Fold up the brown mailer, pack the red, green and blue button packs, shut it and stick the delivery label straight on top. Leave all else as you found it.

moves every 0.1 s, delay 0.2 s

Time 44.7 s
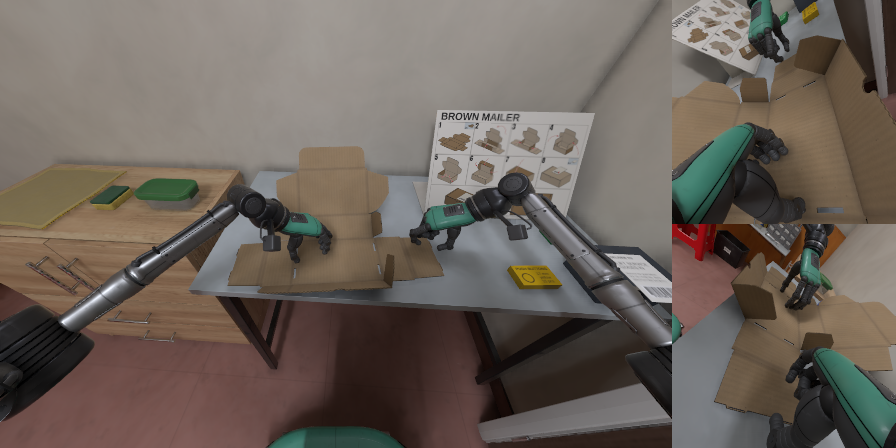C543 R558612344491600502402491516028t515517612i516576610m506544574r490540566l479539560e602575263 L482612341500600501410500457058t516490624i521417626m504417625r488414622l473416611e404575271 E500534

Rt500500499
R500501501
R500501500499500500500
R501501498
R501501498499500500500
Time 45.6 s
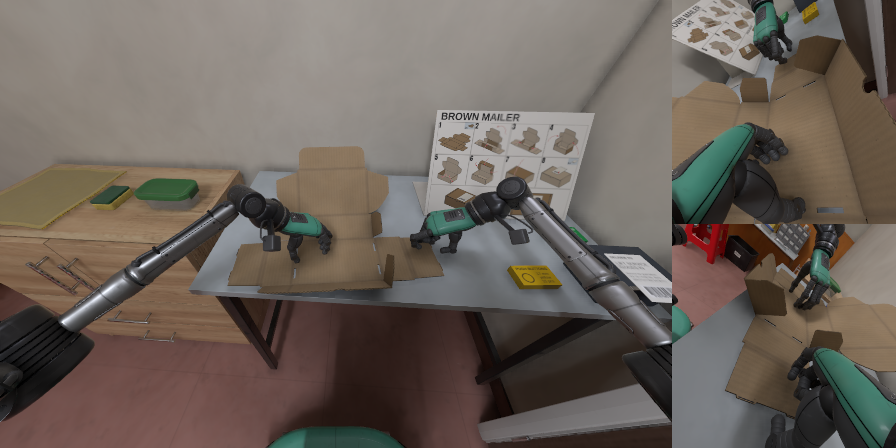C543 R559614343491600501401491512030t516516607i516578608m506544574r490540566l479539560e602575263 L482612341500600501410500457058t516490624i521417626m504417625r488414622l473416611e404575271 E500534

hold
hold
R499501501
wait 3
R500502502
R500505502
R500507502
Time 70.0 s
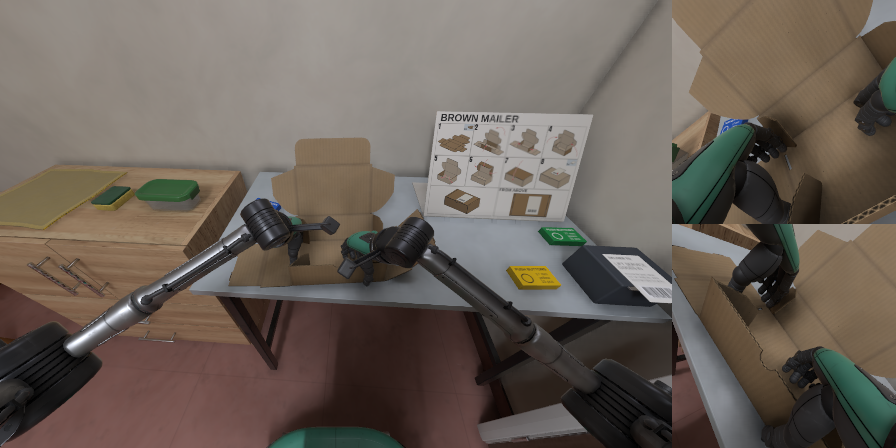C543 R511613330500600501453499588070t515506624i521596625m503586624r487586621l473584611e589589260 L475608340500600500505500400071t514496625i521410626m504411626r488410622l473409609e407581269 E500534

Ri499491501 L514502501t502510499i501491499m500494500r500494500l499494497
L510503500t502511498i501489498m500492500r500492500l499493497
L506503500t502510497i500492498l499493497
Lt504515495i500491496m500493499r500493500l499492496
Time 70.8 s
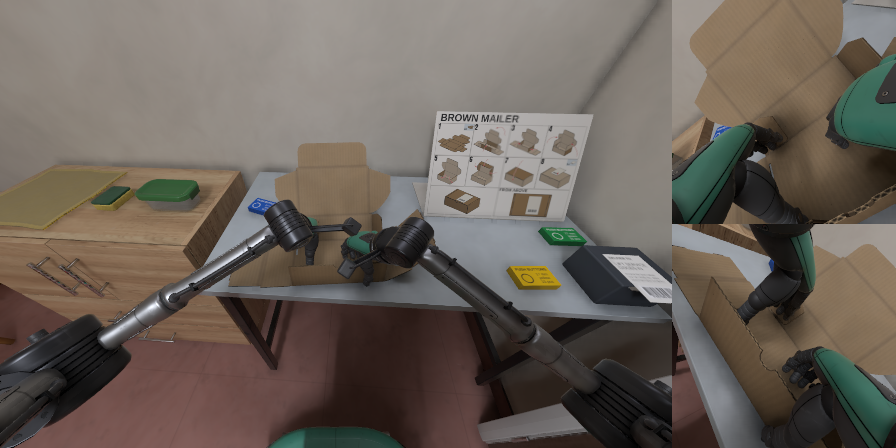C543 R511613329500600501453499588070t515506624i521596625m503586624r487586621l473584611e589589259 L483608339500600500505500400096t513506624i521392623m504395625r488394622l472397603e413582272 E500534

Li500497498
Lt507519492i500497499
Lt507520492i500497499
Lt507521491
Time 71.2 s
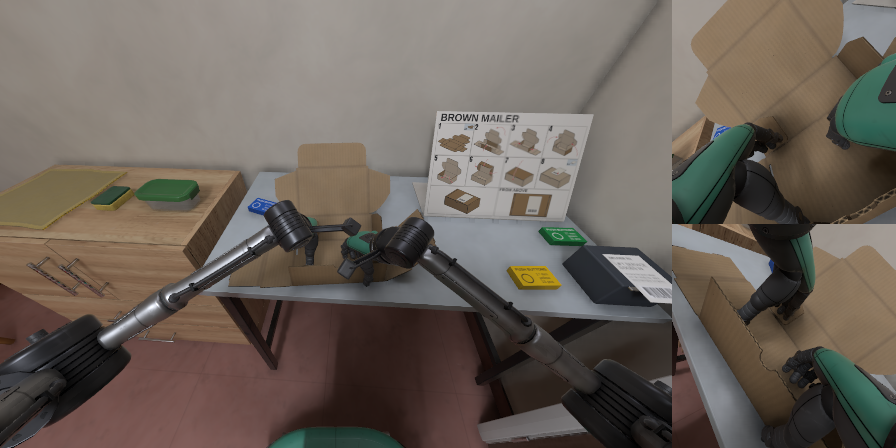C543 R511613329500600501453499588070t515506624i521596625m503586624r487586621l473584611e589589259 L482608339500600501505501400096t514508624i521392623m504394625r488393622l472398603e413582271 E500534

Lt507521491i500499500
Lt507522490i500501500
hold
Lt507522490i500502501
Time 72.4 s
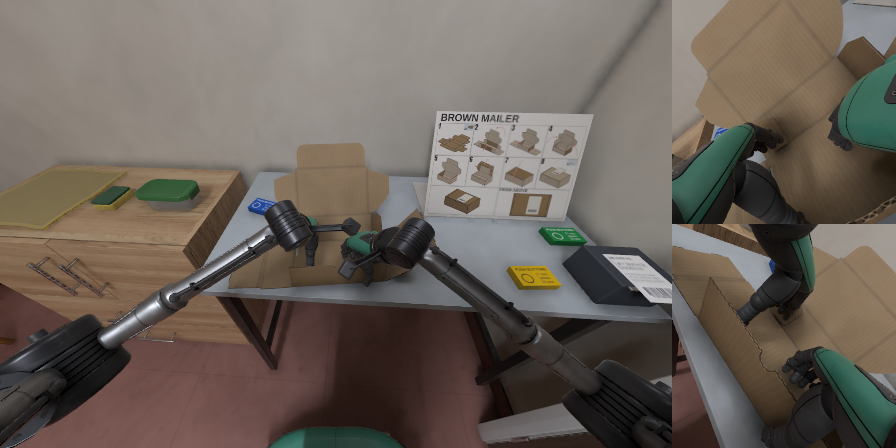C543 R511613329500600501453499588070t515506624i522595625m503586624r487586621l473585610e589589259 L482609340500600501505501400096t515514622i521395624m504392624r488392621l473398603e413582272 E500534

L502500510t504516490i500494497l499496498
L500501507t502514492m501498500
L497493501t496493503i500501500m501499500r500504502l499498499
L492479495t495482507i500504501m500501500
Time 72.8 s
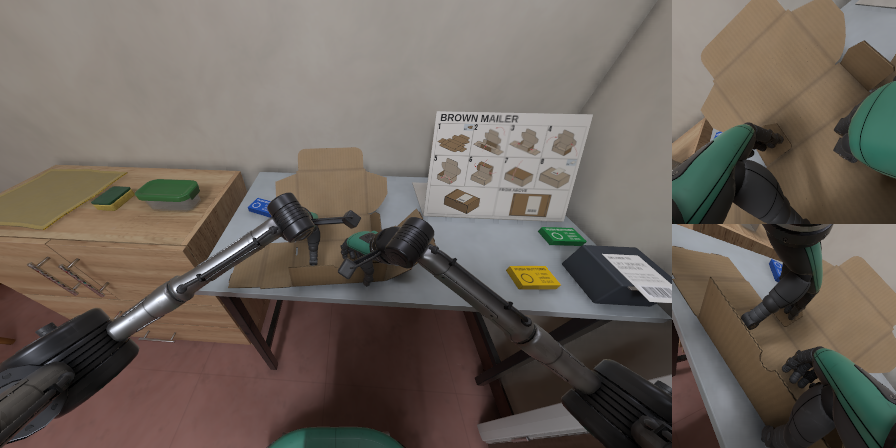C543 R511613329500600501453499588070t515506624i522596625m503586624r487586621l473585610e589589260 L483608344500600500505500400096t521526617i521394624m504392624r488390620l473397603e415581274 E500534

L488467493t496485506i500502501r500503502e489489504
L485462493t498492503i500496499m500501500r500499500l500499499e488486506
L480466495t499505497i501489495m500496498r500494497l500495497
L472475498t499512493i501484491m500489494r500489493l501492494
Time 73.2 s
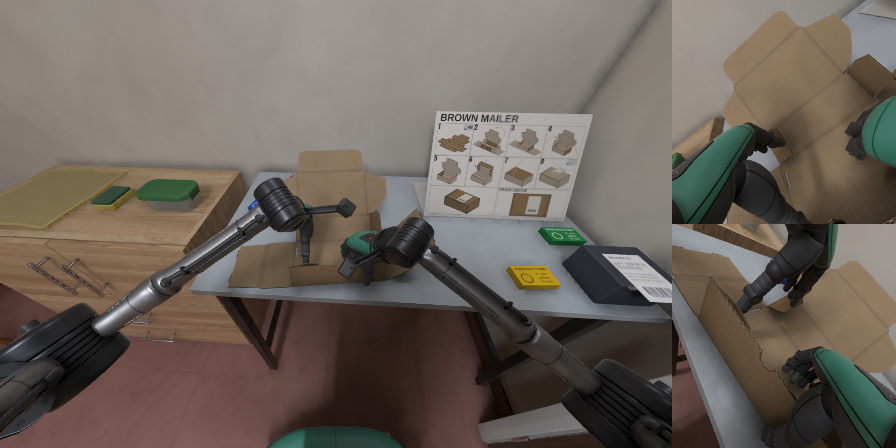C543 R511613330500600501453499588070t515506624i522596625m503586624r487586621l473585610e589589260 L479598341500600501505501400096t516511623i521400626m504392624r488393622l472396602e413579274 E500534

L467487503499500496500t498517490i500484490m500488492r500487491l500487490
L466497507500500488500t497519487i500482487m500483488r500486489l498486487
L466503509500500483500t500514489i500486489m500489491r500490493l496485485
L466504509500500481500m500490492r500491493
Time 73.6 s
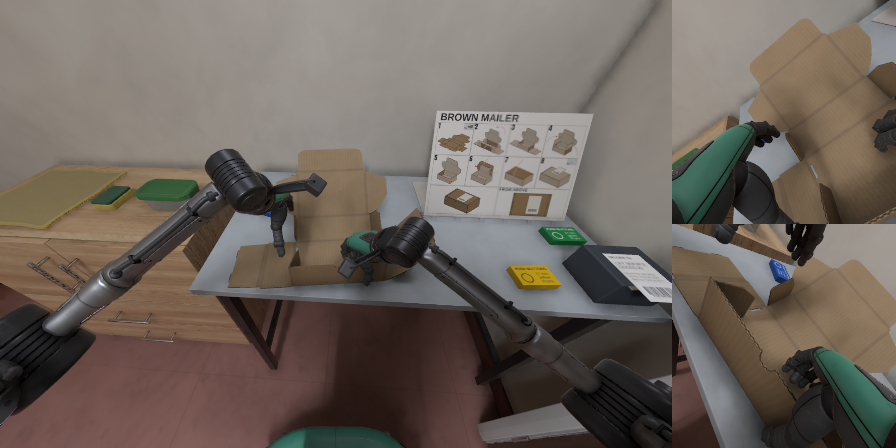C543 R511613329500600501453499588070t515506624i522596625m503586624r487586621l473585610e589589260 L468588340505600500505500400096t515525616i521382616m504382617r488381614l473388596e404575272 E500534

L467504509500500480500r500494495
L467505510501499480500
L474504508501499484500
L487503506
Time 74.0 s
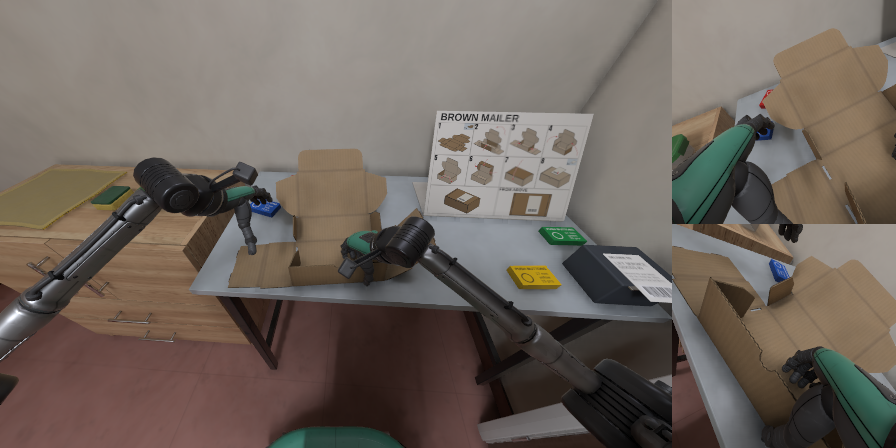C543 R511613329500600501453499588070t515506624i522596625m503586624r487586621l473586610e589589260 L455588342532595501504500400096t515536607i521371607m504370608r487370605l470377586e392575258 E500534

L497502504499500498500
hold
hold
L502502508494497495500
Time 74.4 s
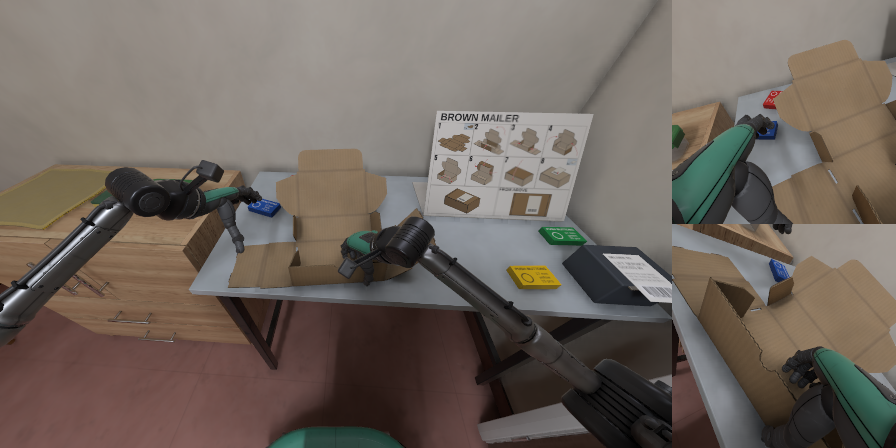C543 R511613329499600501453499588070t515506624i522596625m503586624r487586621l473586610e589589260 L451588343542591502505500400096t515536607i521370607m504369608r487370604l470377585e388574251 E500534

L504502514488495490500
L506502517486494488500
L506502517486494488500
L505501516486494488500
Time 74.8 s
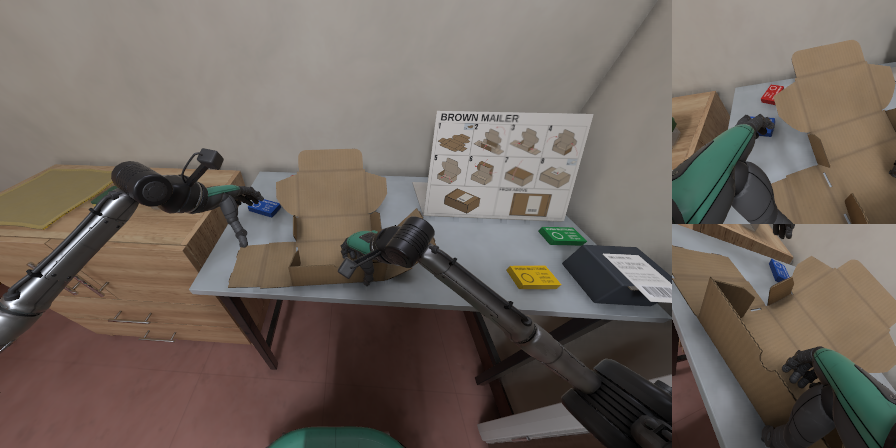C543 R511613329500600501453499588070t515506624i522596625m503586624r487586621l473586610e589589260 L452588346551586495509489401096t515536607i521370607m504369608r487370604l470377585e390575254 E500534

L505501516486494488500
L505503515486494488500
L506504515485494488500
L506506513485494488500
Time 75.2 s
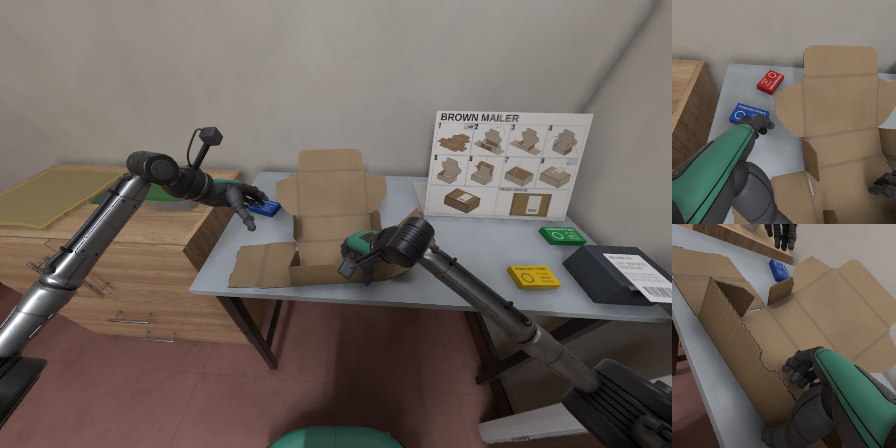C543 R511613329500600501453499588070t515506624i522596625m503586624r487586621l473586610e589589260 L455587351566573484514467406096t515536607i521370607m504369608r487370604l470377585e396577262 E500534

L507508510486494488500
L507511508486494488500
L507513507486493488500
L508514506486493488500
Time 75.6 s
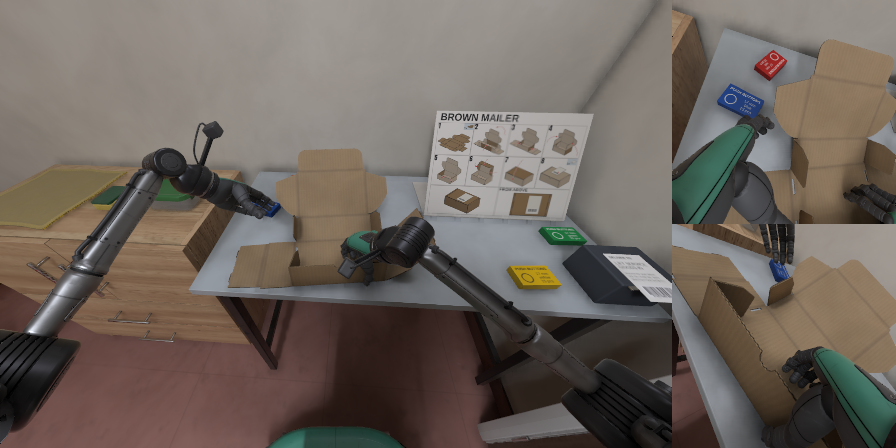C543 R511613329500600501453499588070t515506624i522596625m503586624r487586621l473586610e589589260 L458589354580556477513446417096t515536607i521370607m504369608r487370604l470377585e402578267 E500534

L508514505486494488500
L508514505486494488500
L511513505487494489500
L524509505491496493500
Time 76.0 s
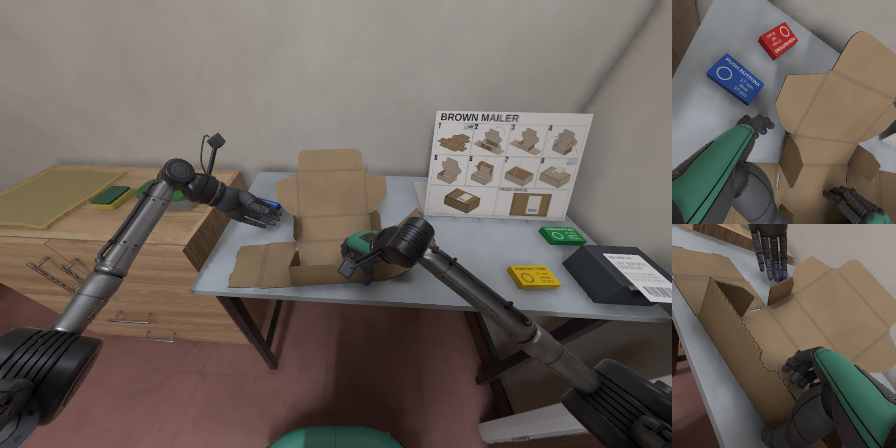C543 R511613329500600501453499588070t515506624i522596625m503586624r487586621l473586610e589589260 L462593355590536475509429430096t515536607i521370607m504369608r487370604l470377585e407580269 E500534

L535505503e512503505
L528504497503501501500
L512504489508501503500
L503505485510501503500
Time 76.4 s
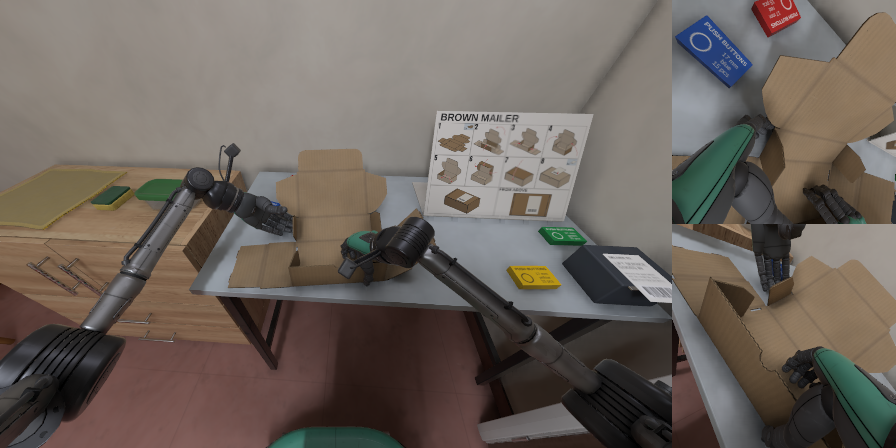C543 R511613329500600501453499588070t515506624i522596625m503586624r487586621l473586610e589589259 L473595356594525476506422438096t515536607i521370607m504369608r488370604l470377585e412583270 E500534

L502504485511502503500
L502505486512503504500
L502506486512503505500
L502507486512503506500
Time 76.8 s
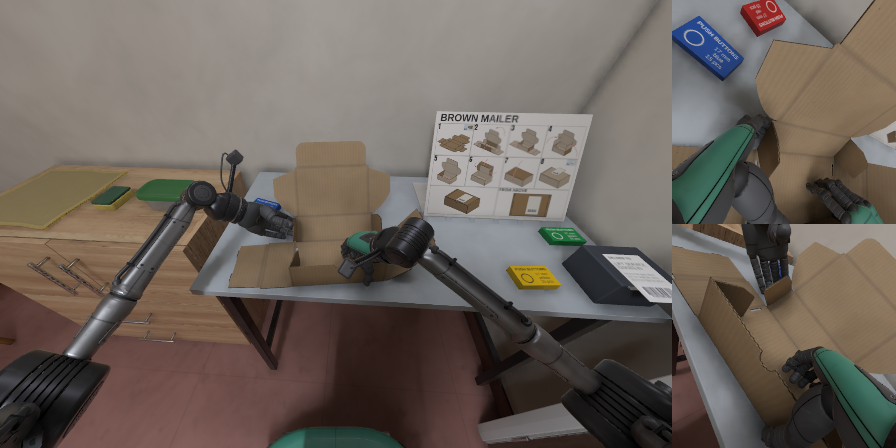C543 R511613329500600501453499588070t515506624i522596625m503586624r487586621l473586610e589589260 L475596349592534479508433427096t515536607i521370606m504369608r488370604l470377585e409586263 E500534

L502507486513503506500i499501501
L502507488513503505500
L502507489513502505500i499502502m500501501
L503506489513501505500
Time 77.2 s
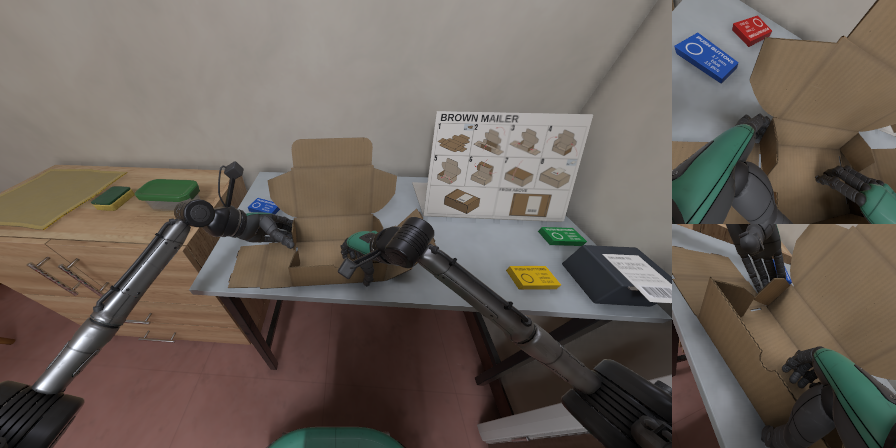C543 R511613329500600501453499588070t515506624i522596625m503586624r487586621l473586610e589589260 L476599342587546483510449414096t515536607i522369606m504369607r488370604l470376585e404588255 E500534

L504506490513500505500i500503502
L504508494513500505500i500503502m500503502
L504509499512500506500
L503509502511500505500m500504502
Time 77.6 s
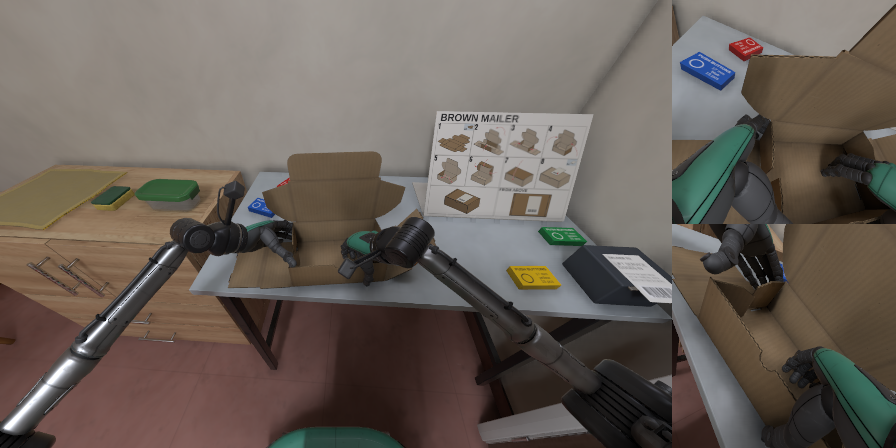C543 R511613329500600501453499588070t515506624i522596625m503586624r487586621l473586610e589589259 L477601337583555492512468406096t515536607i520370607m504367607r488370604l470376585e401590246 E500534

L502508504509500503500
L501506504505500502500i502503502m501503501
Lt497500500
Li503502501
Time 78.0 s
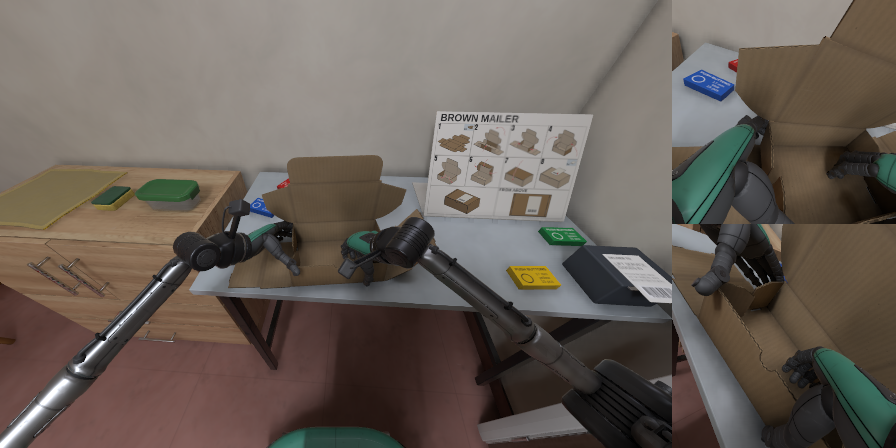C543 R511613330500600501453499588070t515506624i522596625m503586624r487586621l473586610e589589260 L477604338580560501514483402096t518537606i519370607m504370609r488370604l470376585e400591242 E500534

Lt495499500
R502518499 Lt494499500m500500499
R502510497 Lt493499500i502501501
R502500495 Lt493499501
R501485495t501515499i500490501m501495501 Lt492498501m500499500
R501469496t500512499 Li502501501
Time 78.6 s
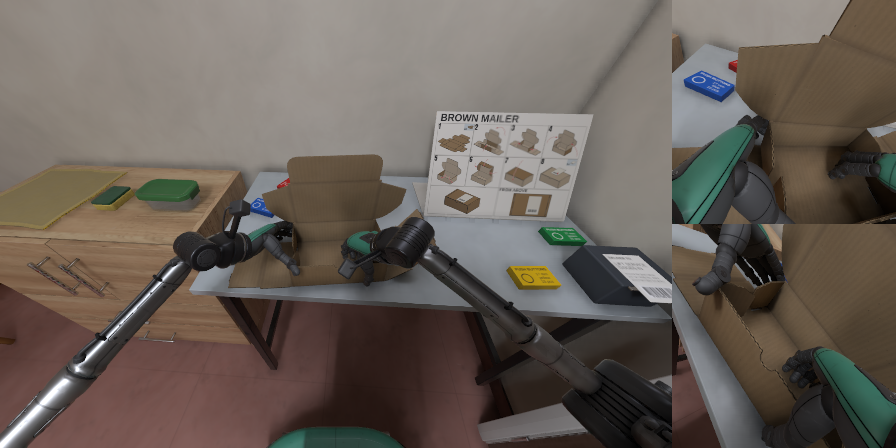C543 R512613329500600500453500588070t515508624i521596625m503588624r487586621l473586610e589589259 L477604338579561501514483403096t518537605i521371607m504371608r488370604l469376585e400591242 E500534

R505455499t499491500i500498500m500502501r500502500l499504499 Lt490498501
R510454500t499491500i500496499m500500501r500498500l500499499
R517466501499500500500t498489500l499501499 Lt490498501i501501501
R522480502499499500500t500498500m500498500r500497500
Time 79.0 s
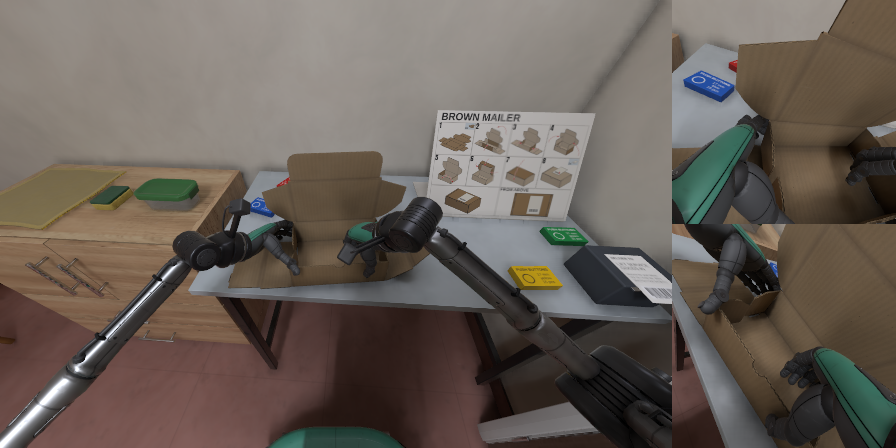C543 R513602326502600496453505588053t516517624i521587626m504584625r487586621l473586610e588586263 L477604337579561501514482403096t518537606i522370607m504370608r488370604l469376585e400591241 E500534

R525487503501495501500t500501500l500500499
R526488502504489503500l500499500 Lt489498500i500501501
R526489501506485504500t500502500
R526489502506484504500
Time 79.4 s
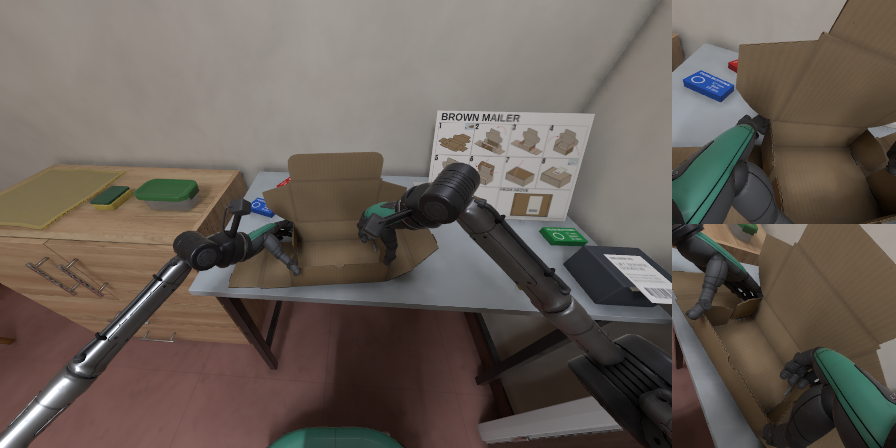C543 R521591327502600496451504587060t515509624i521583625m504583625r488584621l472586609e593582264 L477604337579561500514482403096t517537606i522370607m504370608r488370604l469376585e400591241 E500534

R526488502506484504500 Lt489497501
R525488503506483504500
R525489502506483504500 Li500502501
R526489502506483503500
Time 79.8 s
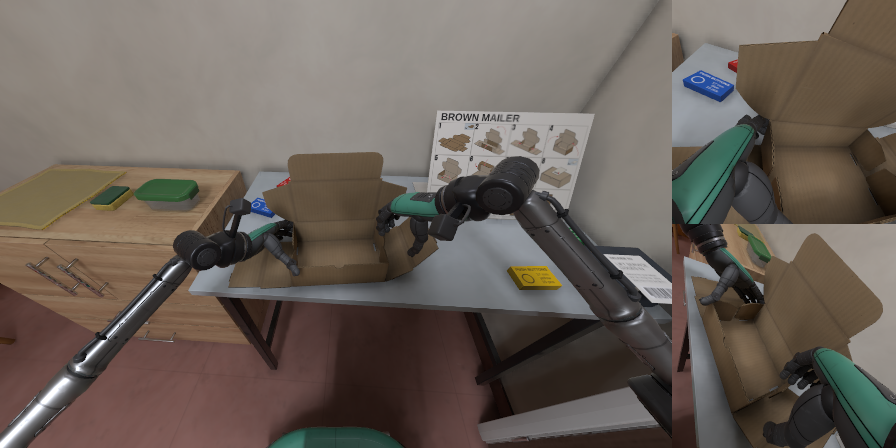C543 R532586328496600505432493573058t515510624i521583625m504583625r487584622l472586609e603579256 L477604337579561500514482403096t516537605i521370607m504370608r488370604l469376585e400591241 E500534

R526490503506484503500
R526492505506483504500
R526498507506483504500
R525504509506483504500 Lt489497502i500502502
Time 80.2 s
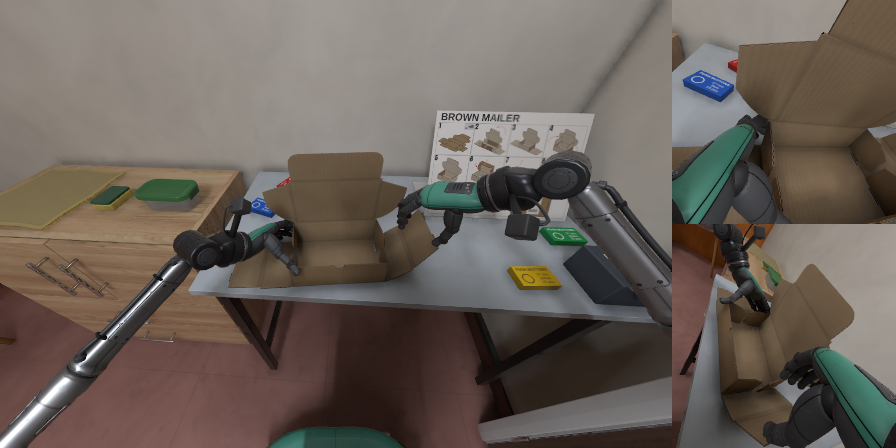C543 R542581329488598512417483553058t515510624i521583625m504583625r487584622l472585609e609575250 L477604337579561500514482403096t515537606i521370607m504370608r488370604l469376585e400591242 E500534

R525508510506483504500
R525509511507483504500
R525509511507484503500 Lt489497501
R525509512506484503500
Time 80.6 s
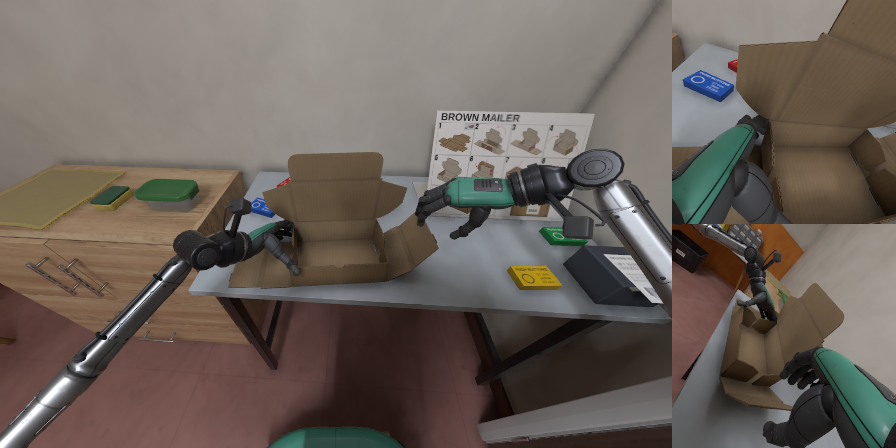C543 R553581332477596517408473529058t515510624i521583625m504583625r487584622l472585609e610576248 L477604337579561500514482403096t516537606i521370607m504370608r488370604l469376585e400591242 E500534

R524510511506483503500
R521512510506483504500
R516516508506484504500 Lt488497501
R511520506505487503500
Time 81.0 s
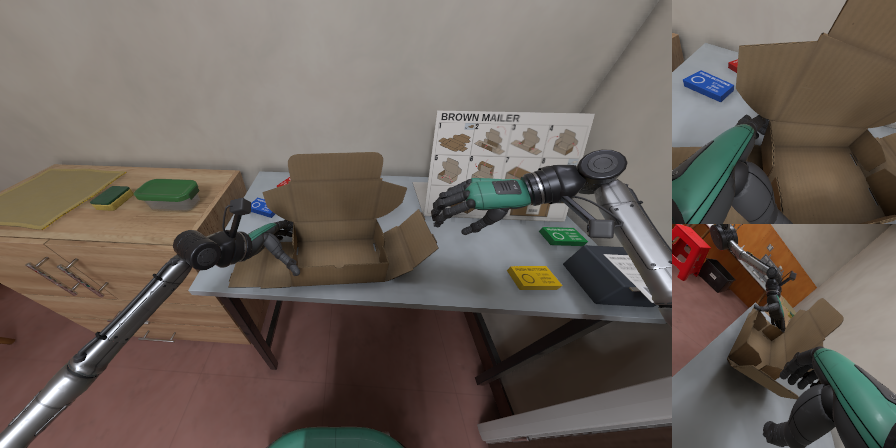C543 R563585337467592519406466504058t515510624i521583625m504583625r487584622l472585609e607576253 L477604337579561500514482403096t516537606i521370607m504370608r488370604l469376585e400591242 E500534

R506524503503492501500
R502525501
R501517501
hold
